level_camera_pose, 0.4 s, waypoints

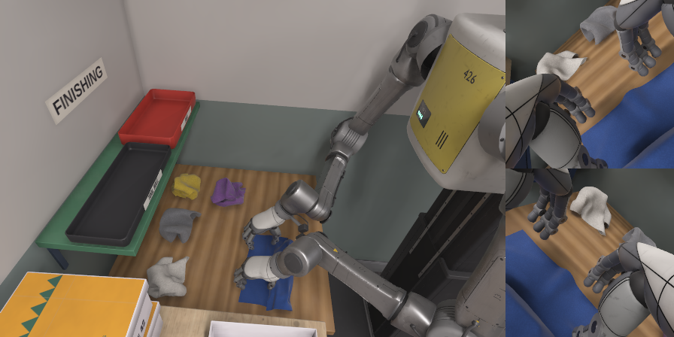R 67 824 554, 4 100 0, -99 4 -9, 56, tips 13 14 134, 25 87 136, 7 86 136, -11 87 132. L 49 824 421, 3 100 -1, 97 -4 -25, 60, tips 12 -13 134, 25 -89 135, 7 -89 136, -11 -89 131. Base. Camera 885, 3 66 75, 100 -4 0
R517706388504600500401504491056t500500500i500500500m500500500r500500500 L512706355503600499597496475060t500500500i500500500m500500500r500500500 B500500500

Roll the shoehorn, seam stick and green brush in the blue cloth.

R516706388504600500401504491056i500500501 L512706355504600499597496475060t500499500
